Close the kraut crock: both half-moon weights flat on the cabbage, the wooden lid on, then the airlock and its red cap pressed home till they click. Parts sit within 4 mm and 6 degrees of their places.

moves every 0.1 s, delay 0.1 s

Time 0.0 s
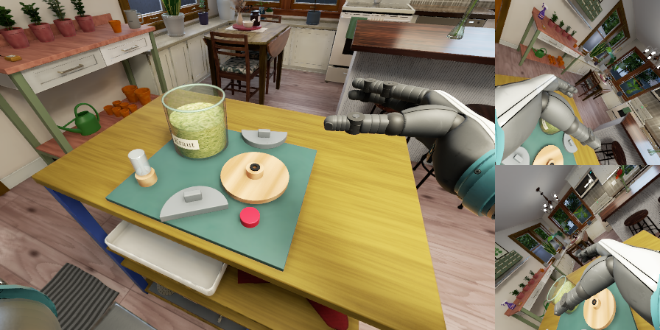C543 R531533311417507555555503583096t515488623i521606624m504606625e597588246 L454492333572514568569472434096t515512623i521394624m504394625e380521287

hold
R500497500e503495499 L500497500
R500490499e508484497 L500491499e497488492
R500482499e510473495 L499482498e495478486
R499475498e510467495 L499475498e495471484
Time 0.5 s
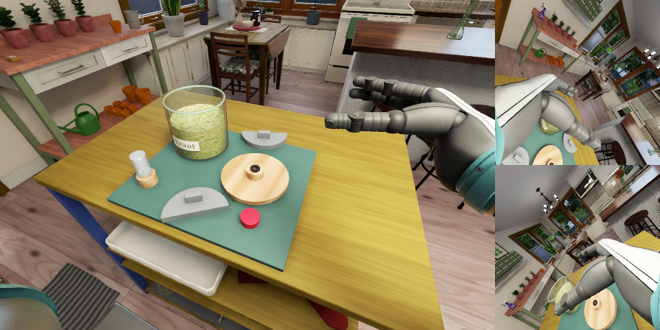C543 R531533311417507555555503583096t515488623i521606624m504606625e598586246 L454492334572515568569472434096t515512623i521394624m504394625e380520286

R500472499e508464497 L500472499e496467484
R500475501e506469496 L500475500e497470485
R500478501e504473495 L500478501e497473487
R500480500e503475494 L500480501e497474488
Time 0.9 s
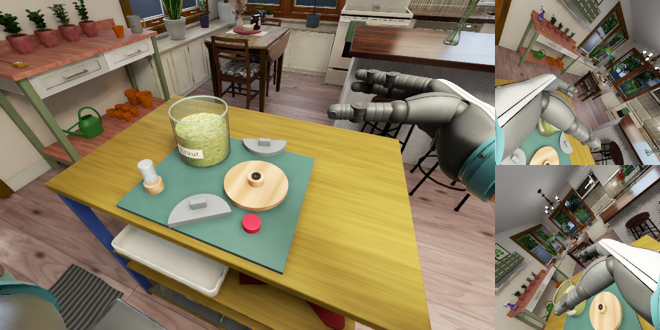C543 R532531313417507555555503583096t515488623i521606624m504606625e603583247 L455490336572514568569472434096t515512623i521394624m504394625e380518282

R500482500e503477493 L500482501e497474489
R501488501e503482491 L501488501e497479490
R501496501e503491494 Le498489493
hold
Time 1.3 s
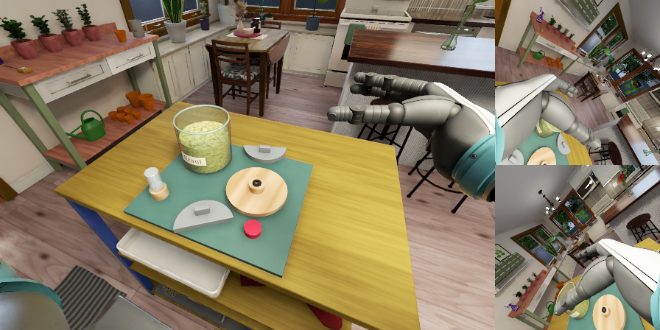C543 R533533315417507555555503583096t515488623i521606624m504606625e605582246 L456492338571514568569472434096t515512623i521394624m504394625e379516279

hold
hold
hold
hold
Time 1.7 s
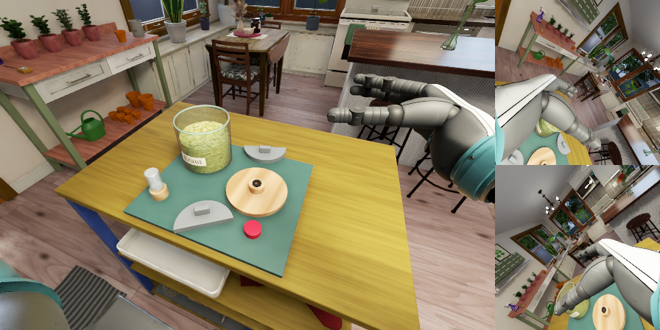C543 R533533315417507555555503583096t515488623i521606624m504606625e605581245 L456492338572514568569472434096t515512623i521394624m504394625e379515278

L499500501
L498502502499500500500
L496505504498499500500
L494509506498499501500e498505500
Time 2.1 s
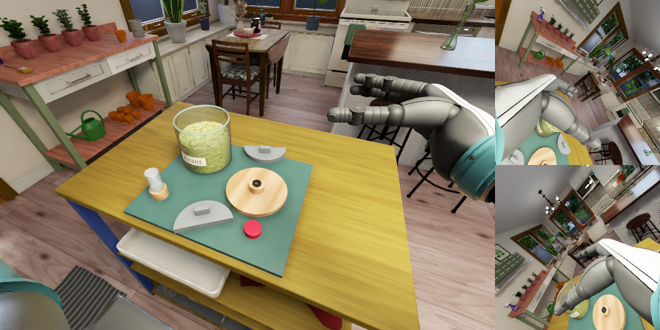C543 R533533315417507555555503583096t515488623i521606624m504606625e605581245 L455493338571515568569471434096t515512623i521394624m504394625e379516278

L492512509497499501500e498507500
L491516511495498501500e497510503
L490520513494498501500e498512506
L491524515493499502500e498514507
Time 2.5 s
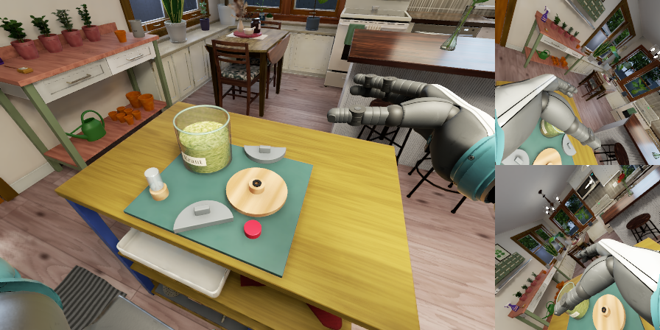C543 R533533315417507555555503583096t515488623i521606624m504606625e605581245 L452499342570520569571468437096t515512623i521394624m504394625e378519279

L491528515493499503500e498516507
L493532515492500503500e499518509
L496535515491501504500e500520512
L499538515490502505500e503518514
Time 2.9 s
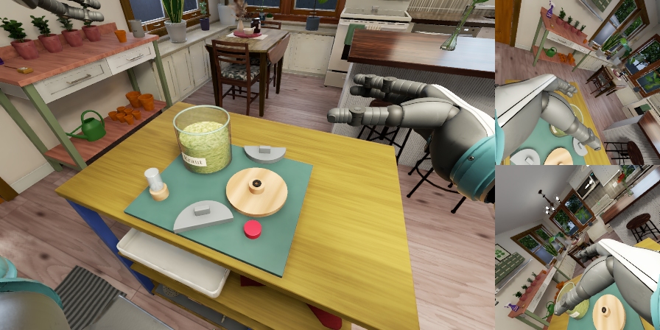C543 R533533315417507555555503583096t515488623i521606624m504606625e605581245 L449511349569530566572465441096t515512623i521394624m504394625e377527283

L503542515489503506500
L507544513489504507500e504518516
L511545510489506508500e507520519
L516546507489508509500e510521520
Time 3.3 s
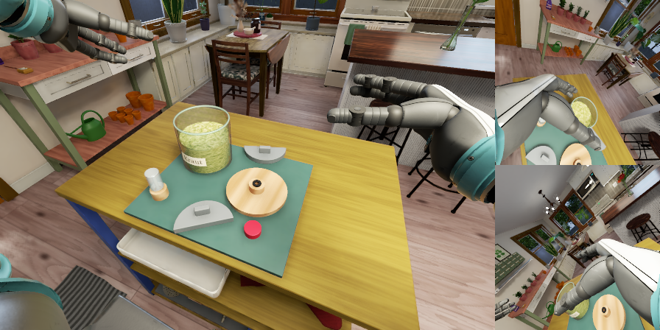C543 R533533315417507555555503583096t515488623i521606624m504606625e605581245 L451530354568546557573462443096t515512623i521394624m504394625e378534289

Re500499500 L520546505489509510500e512519523
L524546502490511512500e514516525
L528544499491513514500e516513526
L529544496491514515500e518510525
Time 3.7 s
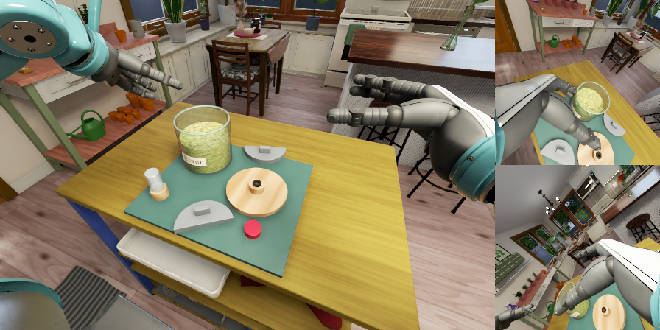C543 R533533315417507555555503583096t515488623i521606624m504606625e605581245 L460549355567564539570465438096t515512623i521394624m504394625e383542298

L528541493493514515500e519507523
L527539491494514516500e521503523
L525537489495515518500e523501523
L523534489496515519500e522499522
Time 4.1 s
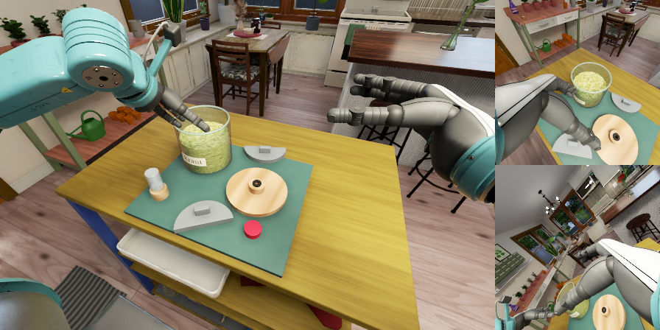C543 R533533315417507555555503583096t515488623i521606624m504606625e605581245 L471567351556581519563474427096t515512623i521394624m504394625e391545308

L519531488497515519500e524496520
L515527489498515519500e521491517
L510525490499514520500e522490516
L506522491500513520500e520490514
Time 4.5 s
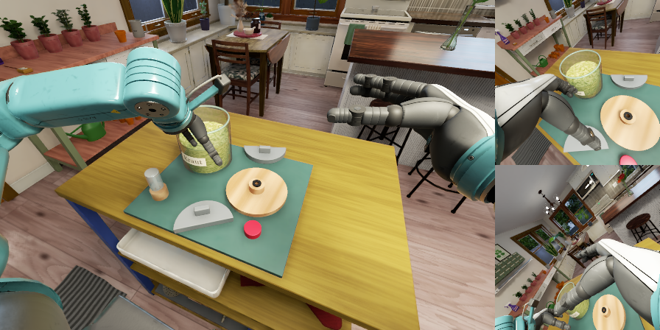C543 R533533315417507555555503583096t515488623i521606624m504606625e605581245 L477578346537593507553485416096t515512623i521394624m504394625e401543317

L503519493500512519500e520490512
L500516494501510518500e517486510
L497514496502509517500e517487509
L496510497502508516500e514488507
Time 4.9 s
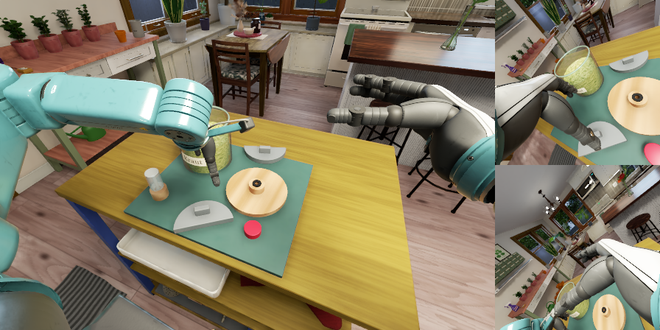C543 R533533315417507555555503583096t515488623i521606624m504606625e605581245 L477588343508600504538501408096t515512623i521394624m504394625e409539322

L495509499501507514500e512491505
L494506500502506512500e510488503
L494505500502505511500e510489503
L495503501501504509500e509492502
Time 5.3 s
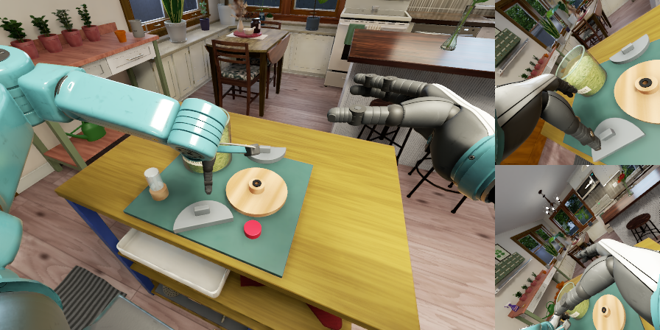C543 R533533315417507555555503583096t515488623i521606624m504606625e605580245 L474591343489599507528510405096t515512623i521394624m504394625e415533324

L496502501501503507500e505496502
L497501500501501504500e504497501
L498500500500501502500
L499501500500500501500
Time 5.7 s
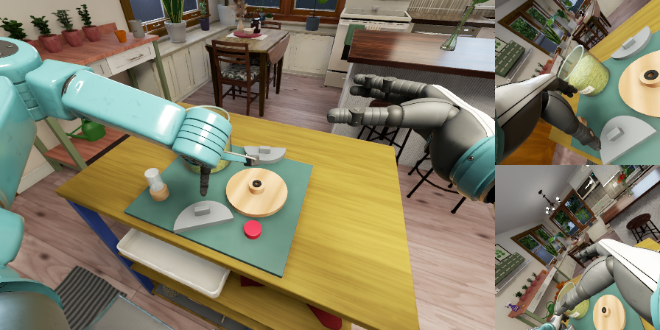C543 R533533315417507555555503583096t515488623i521606624m504606625e605581245 L472591343480598509524514404096t515512623i521394624m504394625e417531325

L500500500
hold
hold
L500502500t500499500i500501500m500502500
L500504499t500493501i500507501m500507500e502497500
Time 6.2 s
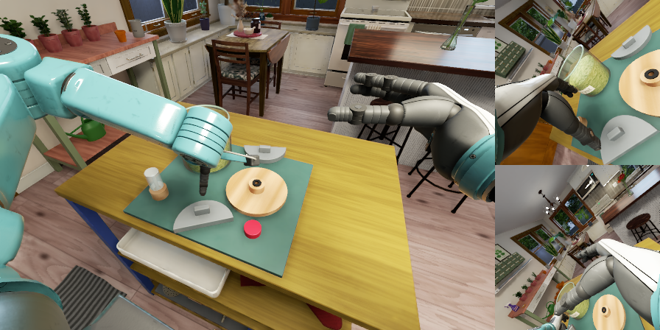C543 R533533315417507555555503583096t515488623i521606624m504606625e605581245 L472591343480597509524514404096t515512623i521394624m504394625e417531325

L499508498t500489501i500512501m500512500e503495500
L499510497t500485501i500514501m500512500e502498501
L499513497t500487500i500512500m500512500e503502502
L498515496t500488500i500511500m500512500
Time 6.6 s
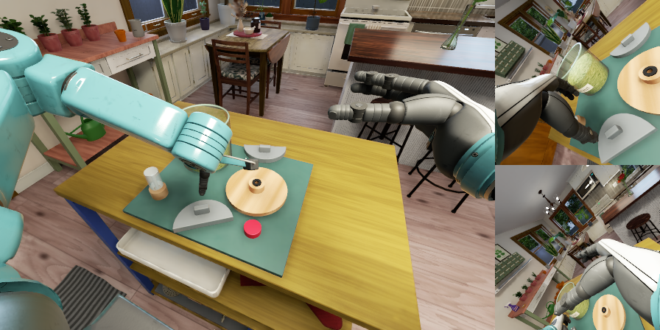C543 R533532315417507555555503583096t515488623i521606624m504606625e605580246 L472594342480597509524514404080t515500624i521407626m504405625e418530325

L498517497500501500500t500487500i500511500m500512500
L499516497t500487500i500511500m500512500
L499516496t500489500i500512500m500512500
L499515496t500491500i500508500m500512500
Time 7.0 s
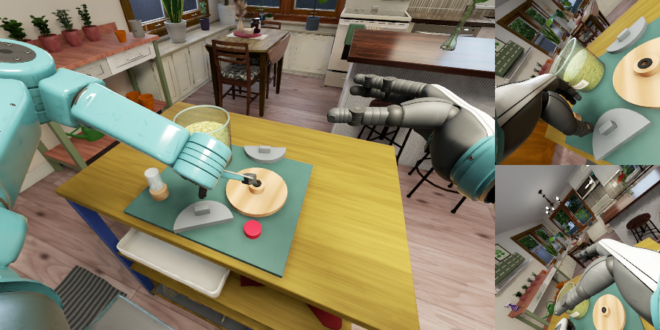C543 R533533315417507555555503583096t515488623i521606624m504606625e605581245 L471601341480597509523514404049t515485625i521421626m504420625e419533326

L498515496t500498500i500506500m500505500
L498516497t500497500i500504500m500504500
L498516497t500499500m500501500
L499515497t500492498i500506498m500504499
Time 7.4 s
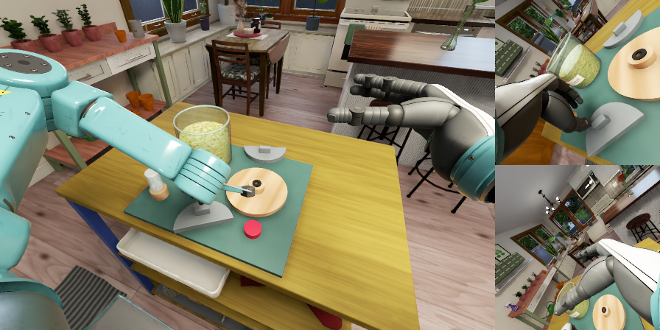C543 R533533315417507555555503583096t515488623i521606624m504606625e605581245 L470608339480597510523514404032t515478625i521431626m504430625e421537327

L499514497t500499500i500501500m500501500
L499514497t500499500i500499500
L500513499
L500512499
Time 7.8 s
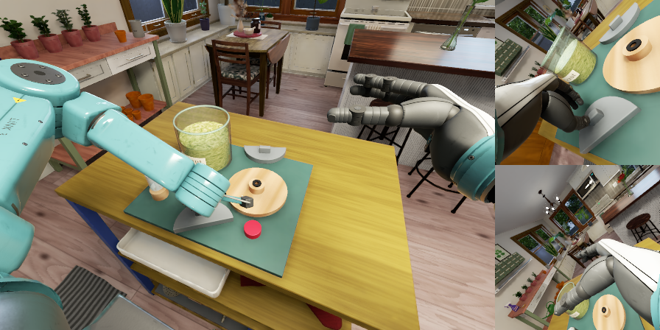C543 R533533315417507555555503583096t515488623i521606624m504606625e605581245 L470614338480597510523514404027t515474624i521433625m504433625e422540327

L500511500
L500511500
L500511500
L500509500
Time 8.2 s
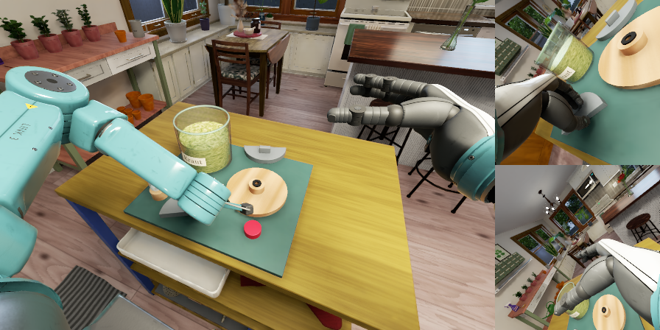C543 R533533315417507555555503583096t515488623i521606624m504606625e605581245 L470619338480597509523514404027t515474624i521432625m504432625e423543328

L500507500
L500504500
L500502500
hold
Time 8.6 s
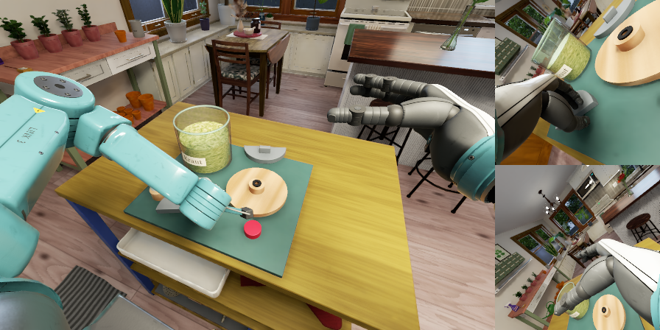C543 R533533315417507555555503583096t515488623i521606624m504606625e605581245 L470622338480597509523514404027t515474624i521432625m504432625e424545328

hold
hold
L500495500
L499490501500501500500
L494486505500502500500
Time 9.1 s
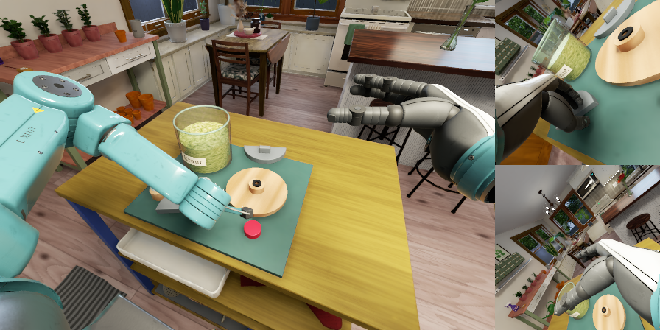C543 R533533315417507555555503583096t515488623i521606624m504606625e605581245 L470621338480597510523514404027t515474624i521432625m504432625e424544328

L489486509500504500500
L482487515500507500500
L478490519500509500500
L476499520500509500500e460501478
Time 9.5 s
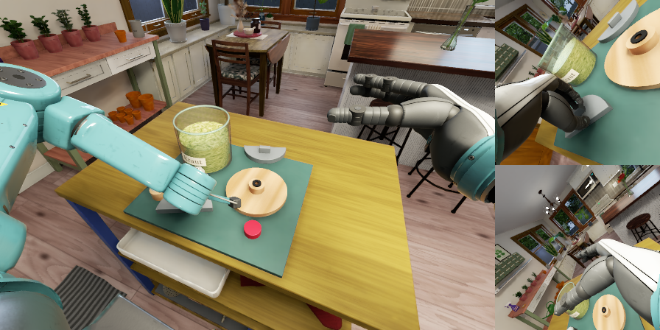C543 R533533315417507555555503583096t515488623i521606624m504606625e605581245 L464615343481598511515514402027t515474624i521432625m504432625e415540325

L478508518500509500500e463512477
L484514513500506500500e475517483
L490516508500504500500
L496513504
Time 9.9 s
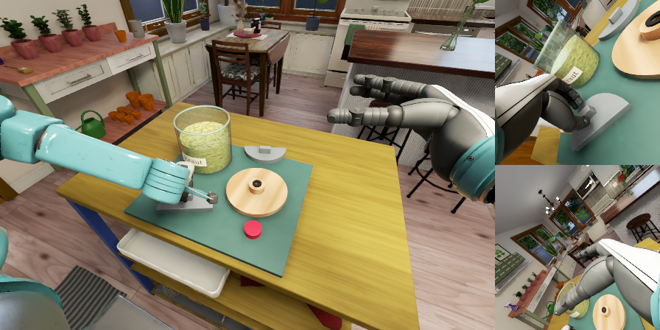C543 R533533315417507555555503583096t515488623i521606624m504606625e605581245 L457618349482598512505514401027t515474624i521432625m504432625e401543316

L499509502
L500505500
hold
hold
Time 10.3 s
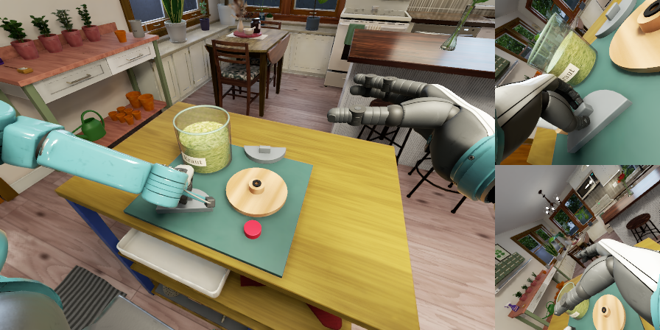C543 R533533315417507555555503583096t515488623i521606624m504606625e605581245 L456622350482598513504514401027t515474624i521432625m504432625e400545316

hold
Lt500496500i500504500m500505500
hold
Lt500496500i500504500m500505500
Lt500496500i500504500m500505500
Lt500501500i500504500m500505500
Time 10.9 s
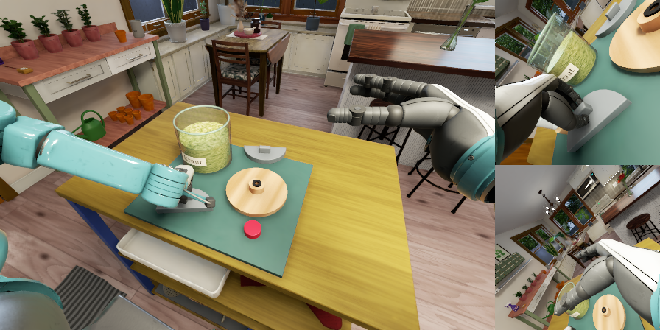C543 R533533315417507555555503583096t515488623i521606624m504606625e605581245 L456622350482598513504514401019t515471624i521437625m504438625e400545316

Li500505500m500505500
Li500505500m500506500
Li500505500m500500499
Li500505500m500499499
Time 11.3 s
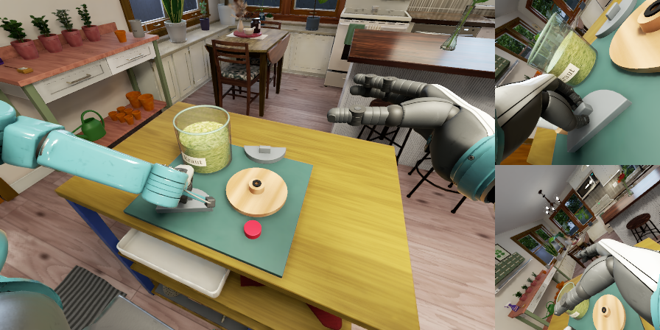C543 R533533315417507555555503583096t515488623i521606624m504606625e605581245 L456622350482598513504514401015t515472624i521442625m504443626e400545316

Lt500498500i500501500m500502499
Lt501493499i500504498m500505499
Lt501488498i499507497m500506499
Lt501487497i499509497m500506498
Li499508497
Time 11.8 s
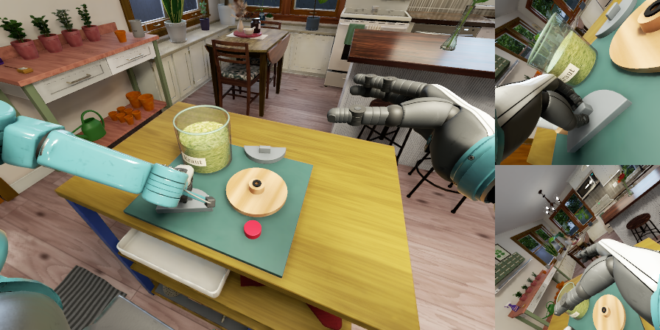C543 R533533315417507555555503583096t515488623i521606624m504606625e605581245 L456622350482598513504514401012t515470624i521444625m504443626e400545316

L500498500t501487496i500509496m501507497
L500495500
L500486501i500509497
L501476502501501500500
L501465503500503500500
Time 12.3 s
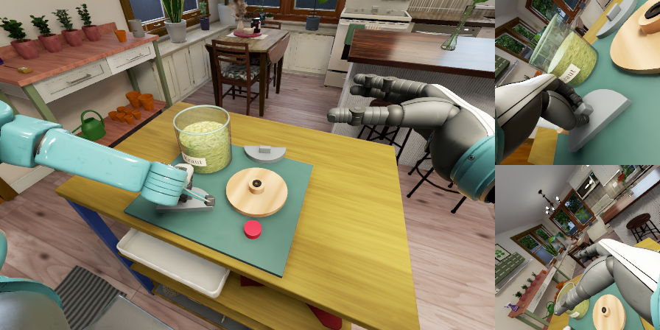C543 R533533315417507555555503583096t515488623i521606624m504606625e605581245 L456621350482598512504513401011t515470624i522445625m505444626e399544315

L501455505500504500500
L502448507500505500500
L502445509500506500500
L503445513500507500500
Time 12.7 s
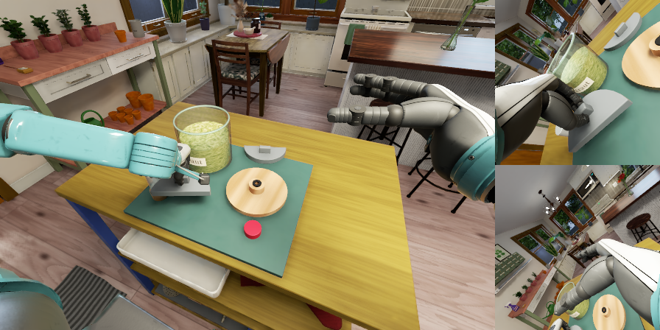C543 R533533315417507555555503583096t515488623i521606624m504606625e605581245 L457603352483598514498514401011t515471624i522445625m505444626e394540311

L503446517500507500500e495486493
L504448521500507500500e499484497
L505450524500508500500i499507497e503484500
L507455529500508500500
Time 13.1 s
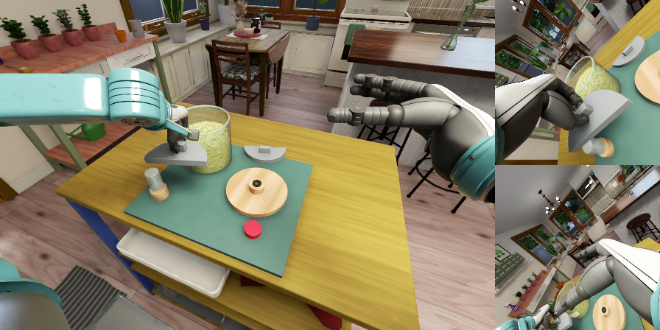C543 R533533315417507555555503583096t515488623i521606624m504606625e605581245 L458580359484598515488513402011t515471624i522445625m505444625e391534308

L508463534501508500500
L508474540501508500500
L509486545500507500500
L510497548500506500500
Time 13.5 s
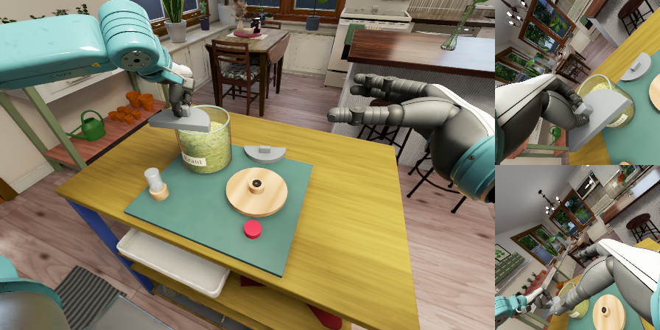C543 R533533315417507555555503583096t515488623i521606624m504606625e605581245 L461565373486598517477514404011t515471624i522445625m505444626e395529310

L510508550501506500500
L510516549501506500500e524499517
L510520547501506500500e526501517
L508520540501505500500
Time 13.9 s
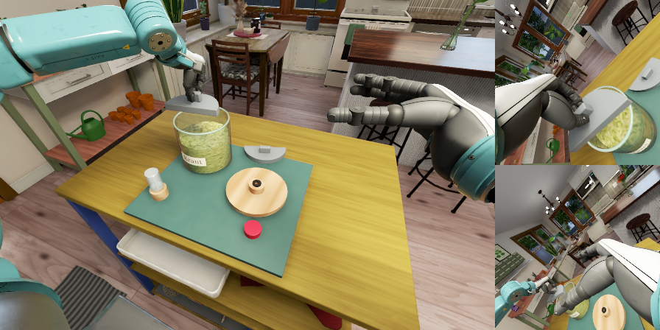C543 R533533315417507555555503583096t515488623i521606624m504606625e605581245 L465567393488598518468513406011t515471624i522445625m505444626e405527317

L506520531501503500500
L504516520
L503512510501501500500
L501507504
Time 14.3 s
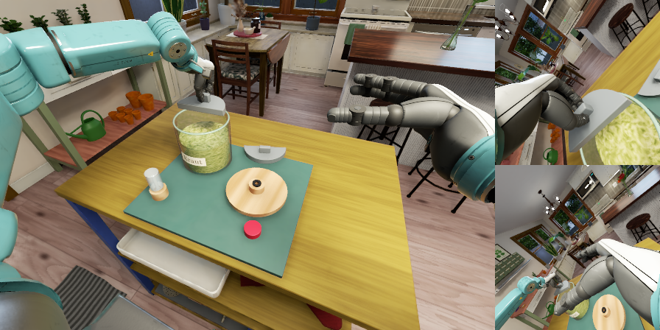C543 R533533315417507555555503583096t515488623i521606624m504606625e605581245 L468575407489598519464513408011t515471624i522445625m505444625e414529323

hold
hold
L500499499
hold
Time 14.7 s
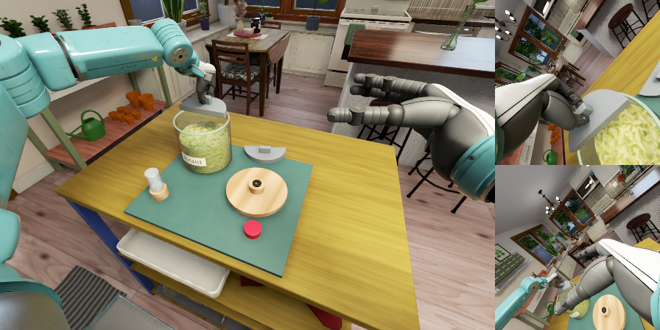C543 R533533315417507555555503583096t515488623i521606624m504606625e605581245 L469577408489597519463514408011t515471624i522445625m505444626e415530323

Lt501485496i499506498m500507497
R500500500
L500500499
L501501499499500501500
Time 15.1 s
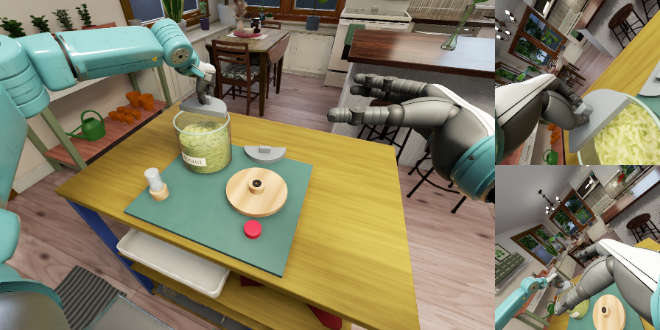C543 R533533315417507555555503583096t515488623i521606624m504606625e605581245 L469577408489597519463514408011t516470624i521444625m505445625e415530323

L501506499499500502500
L502512499499500502500
L501518499
L500522500500500501500
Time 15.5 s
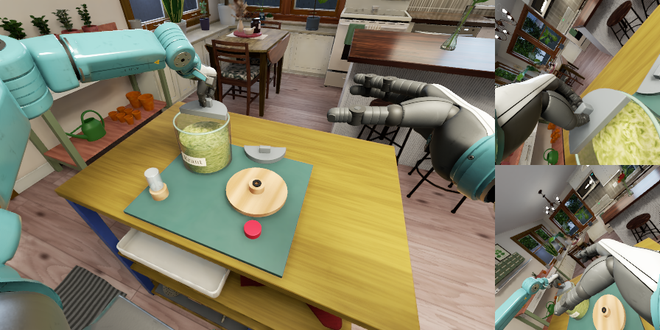C543 R533533315417507555555503583096t515488623i521606624m504606625e605581245 L469580408487597518463512408011t516470625i521444625m505445626e416531324

L500524500
L500522500t499486496
L500519500
L500516500
